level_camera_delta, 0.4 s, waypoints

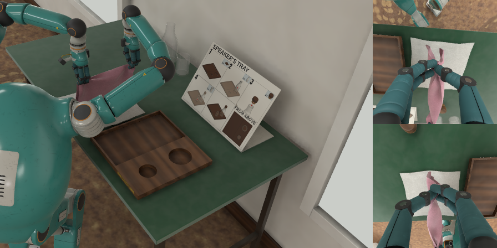R -148 1018 1584, 0 100 0, 60 0 -80, 0, tips 0 -5 142, 12 -1 142, -12 8 145. L -335 1020 1440, 0 100 0, -61 0 79, 0, tips 0 8 143, 12 -4 145, -12 -8 145. Base. Camera 1208, 6 64 76, 100 -9 0

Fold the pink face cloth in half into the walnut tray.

R500500500t500517490i500493496m500483492 L500500500500500500500t500482489i500515492m500515493 B443439501
